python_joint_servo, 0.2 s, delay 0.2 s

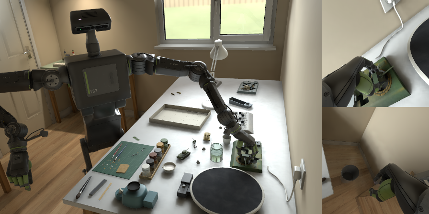R joints 9 99 -43 128 32 -41 78, 358 -398 902, -1 0 -100, 99 -17 -1, 12, tips 15 28 124, 15 66 125, 7 43 74, -10 40 66, -22 39 59. L joints 72 61 -111 66 49 -36 85, 525 555 794, 2 -1 -100, -70 -71 0, 28, tips 14 -24 124, 23 -67 125, 7 -67 125, -10 -43 56, -22 -42 51. Torso joints 461. Base. Camera 1334 -228 1567, -84 36 -41, 42 90 -7
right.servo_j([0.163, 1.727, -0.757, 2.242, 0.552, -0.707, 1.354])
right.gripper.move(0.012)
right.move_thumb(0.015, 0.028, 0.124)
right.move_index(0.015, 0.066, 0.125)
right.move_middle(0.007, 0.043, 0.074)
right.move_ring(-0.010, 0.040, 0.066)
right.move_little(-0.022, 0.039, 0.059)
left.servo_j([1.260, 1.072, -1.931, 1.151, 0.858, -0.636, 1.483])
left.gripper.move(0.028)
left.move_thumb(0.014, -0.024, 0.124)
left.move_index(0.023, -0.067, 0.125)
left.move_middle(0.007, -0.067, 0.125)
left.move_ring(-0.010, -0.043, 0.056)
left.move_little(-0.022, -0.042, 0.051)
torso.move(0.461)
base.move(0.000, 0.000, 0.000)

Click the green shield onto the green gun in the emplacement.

right.servo_j([0.164, 1.729, -0.756, 2.243, 0.555, -0.707, 1.353])
right.move_little(-0.021, 0.039, 0.059)
left.servo_j([1.272, 1.062, -1.943, 1.151, 0.858, -0.656, 1.522])
left.gripper.move(0.013)
left.move_thumb(0.017, -0.058, 0.111)
left.move_index(0.021, -0.048, 0.119)
left.move_middle(0.005, -0.050, 0.118)
left.move_ring(-0.011, -0.042, 0.056)
left.move_little(-0.021, -0.041, 0.052)
